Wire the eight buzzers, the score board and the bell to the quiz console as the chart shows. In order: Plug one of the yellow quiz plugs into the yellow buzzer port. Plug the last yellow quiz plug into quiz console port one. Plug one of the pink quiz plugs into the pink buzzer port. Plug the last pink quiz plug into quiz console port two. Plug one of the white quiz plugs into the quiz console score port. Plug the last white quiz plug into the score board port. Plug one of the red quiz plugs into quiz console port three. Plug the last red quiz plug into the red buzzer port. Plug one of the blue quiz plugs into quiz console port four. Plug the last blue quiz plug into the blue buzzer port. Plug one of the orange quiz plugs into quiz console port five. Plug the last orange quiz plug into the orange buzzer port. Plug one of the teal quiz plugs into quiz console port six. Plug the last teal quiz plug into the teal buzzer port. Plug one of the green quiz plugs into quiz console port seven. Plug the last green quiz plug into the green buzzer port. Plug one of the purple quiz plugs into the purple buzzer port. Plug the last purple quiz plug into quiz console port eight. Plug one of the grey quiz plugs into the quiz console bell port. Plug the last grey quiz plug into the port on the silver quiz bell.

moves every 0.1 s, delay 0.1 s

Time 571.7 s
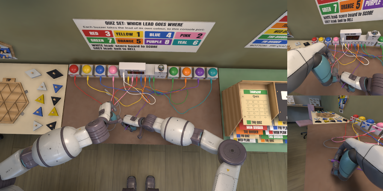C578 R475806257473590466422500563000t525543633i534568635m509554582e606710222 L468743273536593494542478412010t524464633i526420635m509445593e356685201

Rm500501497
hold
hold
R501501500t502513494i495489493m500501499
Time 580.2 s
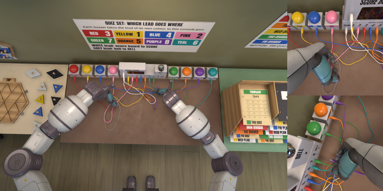C578 R530788323433561543568574501000t525544633i527568636m509556578e612740206 L459783297544574450534434433010t524464633i526420635m509445593e374702216

R499510527500503507500e485503509
R501510522500502503500e487500509
R501505514501501501500e492499506
R501502505
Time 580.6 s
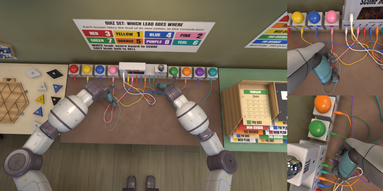C578 R529792333430555545561580498000t525544633i527568636m509556578e606740209 L458783297544574450534434433010t524464633i526420635m509445593e373702216

Rt502519490i504482488
Rt502515492i503486491m500500499
Rt501511494i502489493m500500498
Rt501509495i502491494m500500499
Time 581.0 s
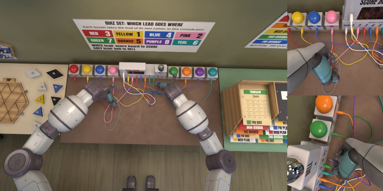C578 R530792333430554546561580498000t525544633i527568636m509556577e606741209 L459783297544574450534434433010t524464633i526420635m509445593e374702216

hold
Rm500500501
R501500501498499500500
R502500503494496500500
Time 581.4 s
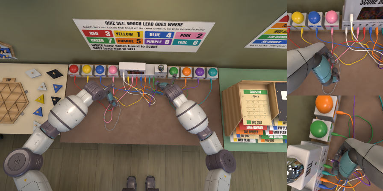C578 R530792333430555545561579498000t525544633i528568636m509556578e606740209 L459783297544574450534434433010t524464633i526420635m509445593e374702216

R502499505493495500500
R501499506t501511495i501490494m500500501
R501501505t501509496
R501500505
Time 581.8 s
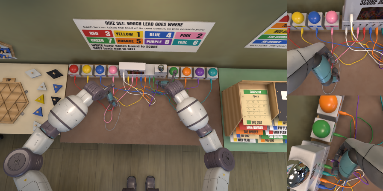C578 R530793335428558538561579496000t525544633i527568636m509556578e603738213 L458783297544574450534434433010t524464633i526420635m509445593e374702216

R501499505i502491495
R500499506
R500500506
R500500505
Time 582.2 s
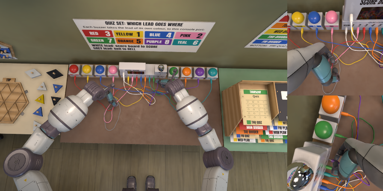C578 R530792337428558538561579496000t525544633i528568636m509556579e601738214 L459783297544574450534434433010t524464633i526420635m509445593e374702216

R500500503500500499500
Rt502511495i502490494
Rt502513494i502488493
Rt502515492i502486491
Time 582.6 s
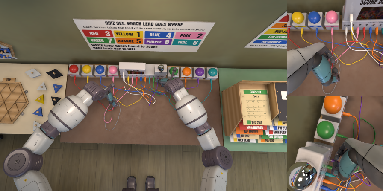C578 R530792338428558538562579496000t525544633i528569636m509556579e600737214 L459782297544574450534434433010t524464633i526420635m509445593e374702216

Rt503516491i503484490
Rt503518490i502482488
Rt504520489i500480486
hold
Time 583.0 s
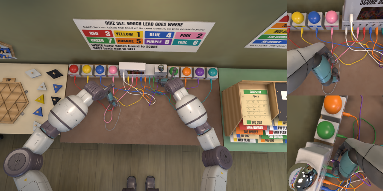C578 R530792338428558538561579496000t524544633i527569636m509556579e600737215 L459782297544574450534434433010t524464633i526420635m509445593e374702216

Rt504516492i504484490m500500499
R501501502t504512494i503487492m500501497
R500501503t503509495i502490494m500500498
R500500504t503511495i502488493
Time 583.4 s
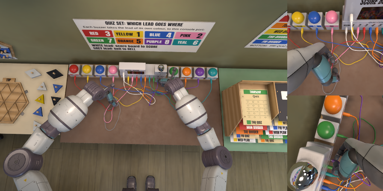C578 R530792338428558538562579496000t524544633i528569636m509557577e600737215 L459783297544574450534434433010t524464633i526420635m509445593e374702216

R500499505t504513494i502486492m500499501
R500500505t504515492i503485491m500500502
R500499506t504517491i502482489
R498497507t504519489i498480486m500500501
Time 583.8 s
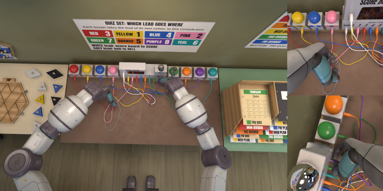C578 R531793339428558538562579495000t523544633i532569637m509556578e599737215 L459783297544574450534434433010t524464633i526420635m509445593e374702216

R498498506t506520489
R498499505
R499499506
R499499507
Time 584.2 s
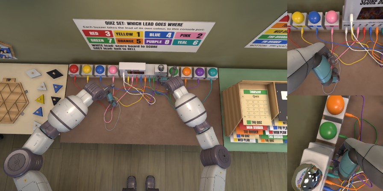C578 R530792340428558538562579496000t523544633i527569636m509556578e598736216 L459782297544574450534435433010t524464633i526420635m509445593e374702216

R499499508
R499499509
R499498509
R499498508
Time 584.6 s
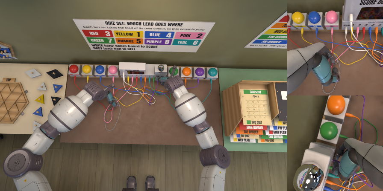C578 R530792342428558538562579496000t524545633i527569636m509556578e597736217 L459782297544574450534435432010t524464633i526420635m509445593e374702216

hold
hold
R499499503
R500499501 L500501501
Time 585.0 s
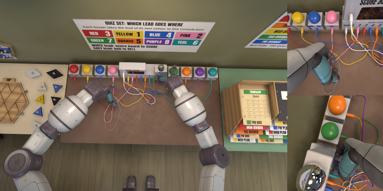C578 R530792342428558538562579496000t524545633i527569636m509556578e597736217 L459782297544575450534435432010t524464633i526420635m509445593e374702216

R500500499
R500500498
R499500498t505518490i504482488
R499500498i504481487
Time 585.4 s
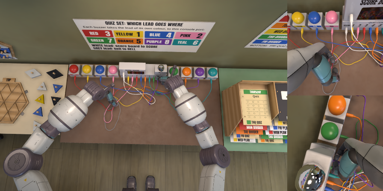C578 R530792341428558538562579496000t525544633i527569636m509556578e597736216 L459783297544574450534434433010t524464633i526420635m509445593e374702216

Rt504520489
hold
hold
R500500499t502510495i502489494
R500500500t500499500i500499500
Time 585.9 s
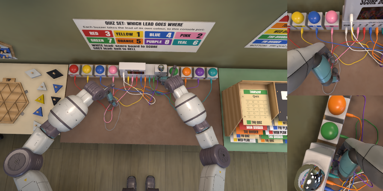C578 R530792341428558538562579496000t525544634i528569636m509556578e597736216 L459783297544574450534434433010t524464633i526420635m509445593e374702216

Ri500501500
Rt500499500
Rt500499500i499502500
R500499500t500498500
R504496496t500495500i499506500m500500501
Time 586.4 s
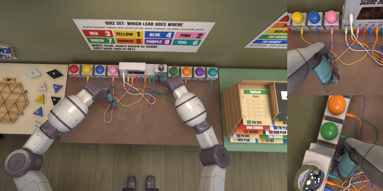C578 R530792341428558538562579496001t525542634i527571636m509556578e597736216 L459783297544574450534434433010t524464633i526420635m509445593e374702216

R508491490t500492500i499511499m500499506e516496493
R507484482t499494500m500500507e523496490
R500478476500499500500t499497500i499504499m500500507e524496489
R493477468499498497500t499501500m499500507
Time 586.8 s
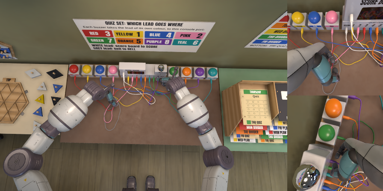C578 R532786335428558539562579496013t525535634i526581635m509556585e605735213 L459783297544574450534434433010t524464633i526420635m509445593e374702216

R490477463499496493500m499499506
R491482462499494489500t500501500m500499505
R494488464499493487500m500500502
R496492471499494488500m500500502e509490499
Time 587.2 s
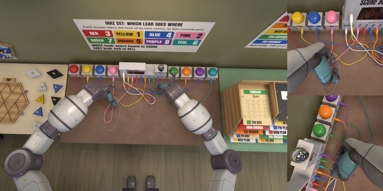C578 R530780321433566535570571499011t524537634i526580635m508554592e612733210 L459783297544574450534434433010t524464633i526420635m509445593e374702216

R497495479499495491500m500500501e506491501
R499498489499497495500
R500501496499498498500
hold
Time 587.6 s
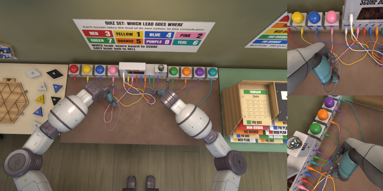C578 R529778314439573532577563503010t524537634i526580635m508554593e614731210 L459783297544574450534434433010t524464633i526420635m509445593e374702216

hold
hold
R490499496500498497500 L490497499
R478497491501496494500 L479493499
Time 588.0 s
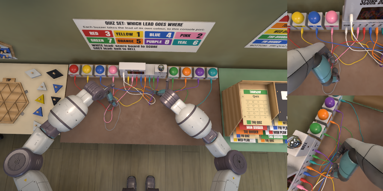C578 R529778314439573531578563503010t524537634i526580635m509554593e613731210 L459783297544574450534434433010t524464633i526420635m509445593e373702215

R462496485502494490500 L464488499e482491487
R453495481503493487500 L454487498e478489483
R447496479504492485500 L448488497e476490481
R446499478505491485500 L447493496
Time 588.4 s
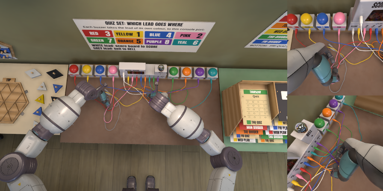C578 R514777307448580529585551512010t524537633i526580635m509554593e603729217 L444778296544575450534435432010t524464633i526420635m509445593e364698208

R447503478505491485500e461497521 L448497497
R448507478506490485500e459496519 L451500498
R449512478506490485500e457499517 L461502499
R449517478507490486500e456503514 L474502499
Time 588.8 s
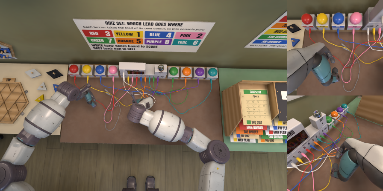C578 R491780297464588530591528529010t524537633i526580635m509554593e587729224 L422777295544574450534434432010t524464633i526420635m509445593e357697201

R451522478507491487500e455506511 L487502499
R453524480508491487500e454506508
R456525480507491488500e455507505
R459526482507492490500e459509503
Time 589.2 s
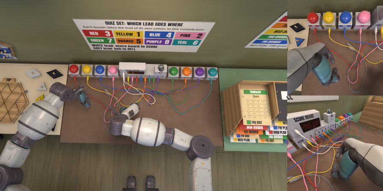C578 R475788290475590535591510541010t524537633i526580635m509554593e569731227 L418777295544574450534434433010t524464633i526420635m509445593e356697200

R469522486505495494500e468509500
R480518490503498497500e479508499 L500500500
R491508496501499499500e491504499
hold
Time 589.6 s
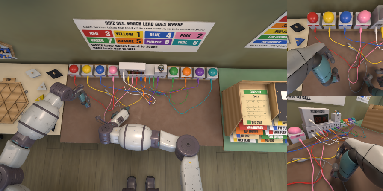C578 R463797284480590539588500547010t524537634i526580635m509554593e559734227 L418777295544574450534434433010t524464633i526420635m509445593e356697200

R501500500
hold
R500501500
hold
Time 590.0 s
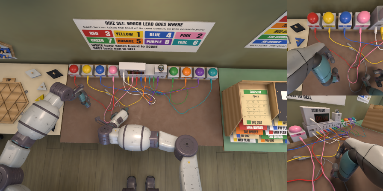C578 R463797284479590538588500548010t524537633i526580635m509554593e559734227 L418777295544574450534435433010t524464633i526420635m509445593e356697200

hold
hold
R500499501
hold
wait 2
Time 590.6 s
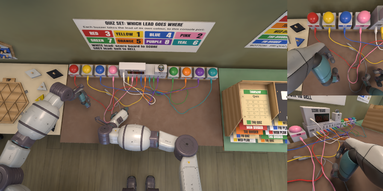C578 R463797284479590538588500548010t524537633i526580635m509554593e559734227 L418777295544574450534435433010t524464633i526420635m509445593e356697200

R501508499
R502516498
R503521498
R502519500e500507496
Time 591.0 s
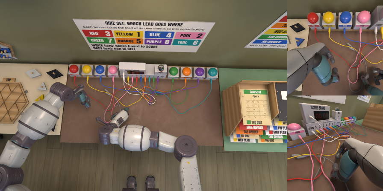C578 R464803284479590538588500548010t524537634i526580635m509554593e559737226 L418777295544574450534435433010t524464633i526420635m509445593e356697200

R501517500e499505497
R500514500e498504497
R500509499e499503498
hold
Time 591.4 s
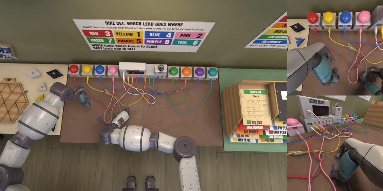C578 R464806284479590539588500548009t525538632i526580635m509554593e559738225 L418777295544575450534435432010t524464633i526420635m509445593e356697200

hold
R500504501500500500500
Rt498498501
Rt498501501i500497501
Rt499503501i501496501
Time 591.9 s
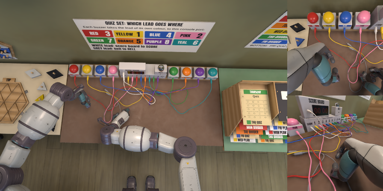C578 R464806284479590539588501548009t525538632i526579635m509554593e559738225 L418777294544575450534435433010t524464633i526420635m509445593e356697200

Ri501495501
Rt499503501i501495500
Ri500495500
Rt499503501i500495500
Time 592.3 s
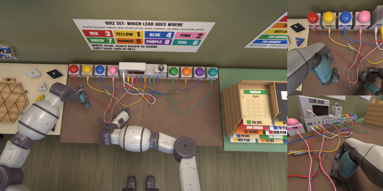C578 R463806283478590538588501548004t525540633i527574636m509555593e559739225 L418777294544575450534435432010t524464633i526420635m509445593e356697200

Ri500495500
R502504502t499503500i501495500
Rt499504500i501495500
Ri501495499
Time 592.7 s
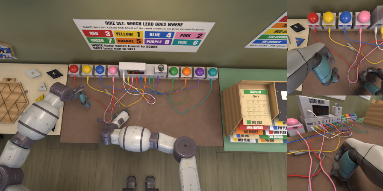C578 R464806284478590539588501548000t526543633i528567636m509555593e559739225 L418777294544575450534435432010t524464633i526420635m509445593e356697200

Rt498504501i500495499
Rt498504501i500496499
hold
Rt499504500
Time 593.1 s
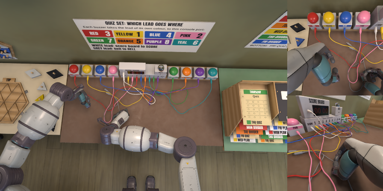C578 R463806284478590539588501548000t525545633i528564636m509554593e559738225 L418777294544575450534435432010t524464633i526420635m509445593e356697200

Rt499504500
Rt499500500i500499499
Rt499503498i501496497m500500499
Rt500507497i502493495m500499496
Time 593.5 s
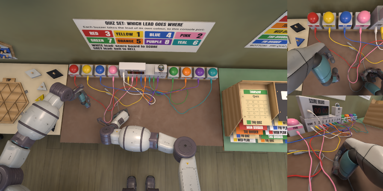C578 R463806284479590539588501548000t525545633i528563635m509555593e559738225 L418777295544575450534435432010t524464633i526420635m509445593e356697200

Rt500509496i502491494
Rm500500496
Ri501491495m500500496
Rm500500496
